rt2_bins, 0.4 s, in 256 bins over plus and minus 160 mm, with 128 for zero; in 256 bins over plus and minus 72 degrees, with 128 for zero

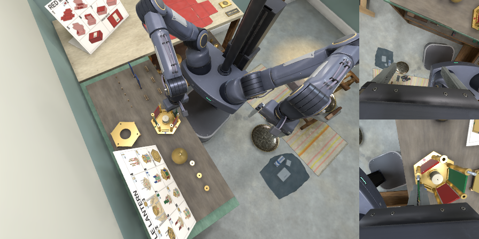R 417 4 133, 0 0 -100, 96 -26 0, 3. L 266 342 304, 0 0 -100, 0 -100 0, 110. Base. Camera 662 223 908, -27 -20 -94, -70 71 5

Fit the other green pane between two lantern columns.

0 128 128 121 129 128 129 212 128 128 128 128 128 128 0 128 128 128
